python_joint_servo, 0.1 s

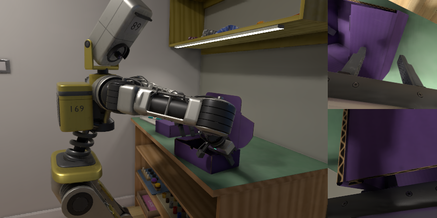R joints 83 61 -105 117 -142 54 -109, 496 -235 32, 62 6 -78, -10 99 -1, 9. L joints 90 32 -99 100 98 -52 70, 446 3 79, 5 -50 -87, -8 86 -50, 64. Torso joints 358. Base. Camera -158 -912 400, 45 88 -17, 89 -45 2
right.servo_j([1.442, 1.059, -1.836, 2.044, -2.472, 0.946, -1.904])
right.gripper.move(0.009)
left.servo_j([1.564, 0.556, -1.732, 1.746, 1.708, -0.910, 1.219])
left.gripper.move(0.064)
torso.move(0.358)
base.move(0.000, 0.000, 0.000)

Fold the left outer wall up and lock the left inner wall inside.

right.servo_j([1.403, 1.054, -1.842, 2.037, -2.552, 0.922, -1.851])
right.gripper.move(0.007)
left.servo_j([1.611, 0.440, -1.784, 1.717, 1.594, -0.950, 1.373])
left.gripper.move(0.057)
torso.move(0.361)
